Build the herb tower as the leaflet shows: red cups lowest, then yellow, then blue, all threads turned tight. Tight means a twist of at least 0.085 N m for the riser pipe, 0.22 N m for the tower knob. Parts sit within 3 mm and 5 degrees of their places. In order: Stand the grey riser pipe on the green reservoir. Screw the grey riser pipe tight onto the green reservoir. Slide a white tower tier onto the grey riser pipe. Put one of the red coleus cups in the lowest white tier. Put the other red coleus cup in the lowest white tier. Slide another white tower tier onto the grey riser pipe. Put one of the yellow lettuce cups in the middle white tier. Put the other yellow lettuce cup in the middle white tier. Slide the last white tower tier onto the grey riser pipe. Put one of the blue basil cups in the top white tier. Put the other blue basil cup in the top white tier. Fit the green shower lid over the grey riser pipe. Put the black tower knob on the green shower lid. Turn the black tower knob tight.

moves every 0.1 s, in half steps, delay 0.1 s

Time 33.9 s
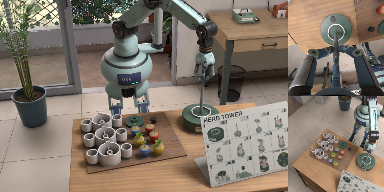C531 R567719643500600500421500562011t500487646i513507646m490506646e512635706

hold
Rt500504498i494496497m505497497
Rt500501500i499500500m501500500
Rt500498500i502501500m499501500
Rt500496500i503502500m497502500
Rt500493500i505503500m494504500
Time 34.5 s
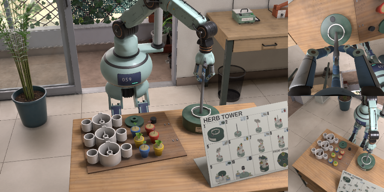C531 R567719643500600500421500561016t500484646i515508647m487507646e512635706

Ri505503500m493504500
Ri503502500m495503500
Rm498501500
R500500500500476500500
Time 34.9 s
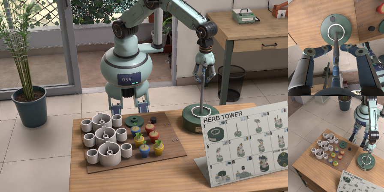C531 R567719643500600500420500559027t500479646i519511647m481511646e512635706

R500500500500436500500
R500500500500406500500
R500500500500396500500
R500500500500396500500
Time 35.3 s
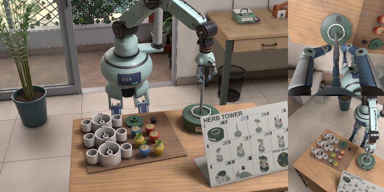C531 R567719643500600500400500504027t500479646i519511647m481511646e512635706

R500500500500396500500
R500500500500394500500
R500500500500394500500
R500500500500394500500
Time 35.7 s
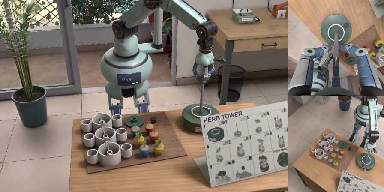C531 R567719643500600500426500433027t500479646i519511647m481511646e512635707

R500500500500394500500
R500500500500394500500
R500500500500394500500
R500500500500394500500
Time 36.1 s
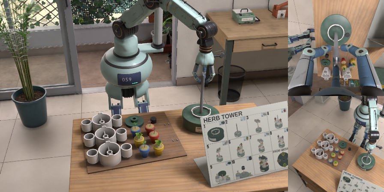C531 R567719643500600500496500400027t500479646i519511647m481511646e511635707

R500500500500394500500
R500500500500394500500
R500500500501396502500
R500500500501396502500
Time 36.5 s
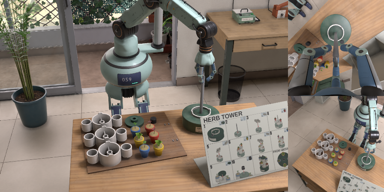C531 R567719643500600500568500427027t500479646i519511647m481511646e512635707

R500500500500394500500
R500500500500394500500
R500500500500396500500
R500500500500394500500
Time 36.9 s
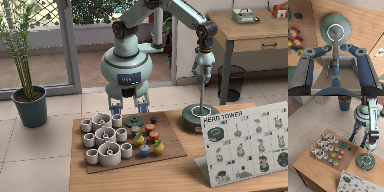C531 R567719643500600500600500496027t500479646i519511647m481511646e511635707

R500500500500394500500
R500500500500396500500
R500500500500396500500
R500500500500394500500
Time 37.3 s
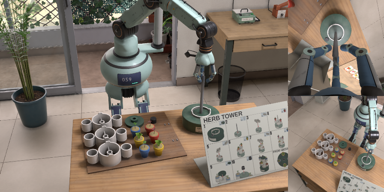C531 R567719643500600500573500569027t500479646i519511647m481511646e511635707

R500500500500396500500
R500500500500394500500
R500500500500394500500
R500500500500396500500
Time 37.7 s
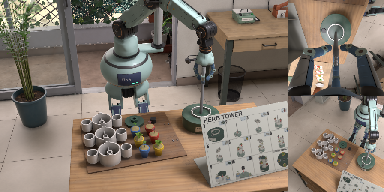C531 R567719643500600500492500600027t500479646i519511647m481511646e511635706

R500500500500396500500
R500500500500418500500
R500500500500460500500
hold
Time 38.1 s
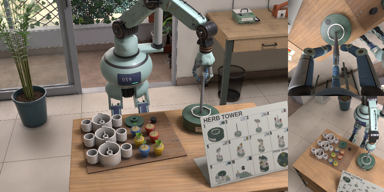C531 R567719643500600501448500585027t500479646i519511647m481511646e512635706

hold
Rt500505500i496498500m504498500
hold
Rt500505500i495497500m504498500
Rt500505500i495497500m504497500
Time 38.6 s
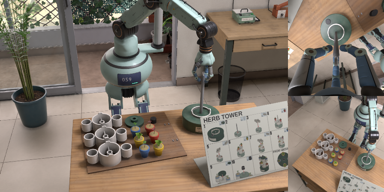C531 R567719643500600500448500586019t500483646i515509647m485509646e512635706

Rt500504500i495497500m504497500
Ri497499500m504497500
Rt500499500i500500499m504498500
Rt500503498i495497497m503498498
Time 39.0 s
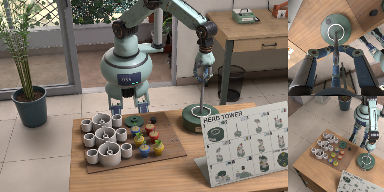C531 R567719643500600500449500586014t500485647i514508647m488507647e512635706

Rt500509496i489493494m508495495
Rt500511495i486492493m511494493
R500500500500506500500
R500500500500542500500
R500500500500582500500
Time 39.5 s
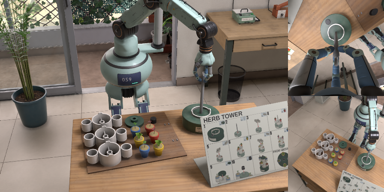C531 R567719643500600500460500592011t500487646i512507647m489506646e512635706

R500500500500604500500i487492493
R500500500500604500500t500511495i485491492m513493493
R500500500500604500500t500512494i484490490m514492491
R501500502500606500500t500513494i483490490m515492491
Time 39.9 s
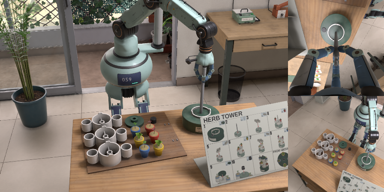C531 R567719643500600500535500594011t500487646i512507647m489506646e511635706

R501500502500606500500
R501500502500606500500t500513493
R501500502500606500500
R501500502500604500500
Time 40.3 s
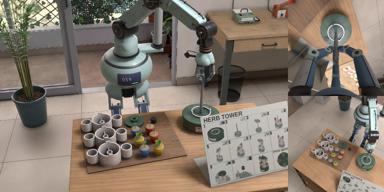C531 R567719643500600500592500540010t500486646i512507647m489506646e511635707

R501500502500604500500
R501500502500604500500
R501500502500606500500
R501500502502606499500
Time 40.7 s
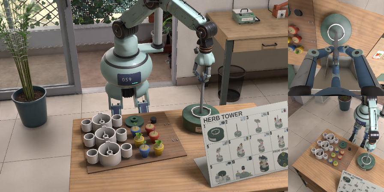C531 R567719643500600500589500454010t500487646i512507647m489506646e512635707

R501500502502606499500
R501500502500604500500
R502500503500604500500
R504500502500606500500
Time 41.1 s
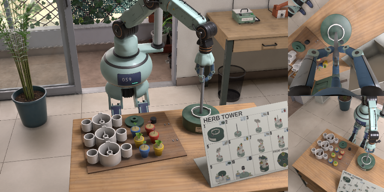C531 R567719643500600500540500408010t500487646i511507647m489506646e511635706

R503500501500606500500i485489490m516492490
R503500501500606500500
R503500501500604500500
R503500501500606500500
